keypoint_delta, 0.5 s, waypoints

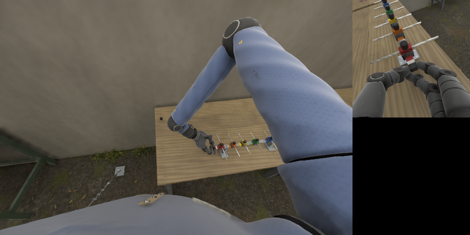R 246 744 358, 70 71 -5, -26 20 -94, 0, tips 0 -13 175, 15 21 179, -15 -4 174. Base. Camera 831, 0 77 64, 100 0 0

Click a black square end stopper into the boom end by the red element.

R514500503499499499499499499t500522489i500473489m500489494 B500500500
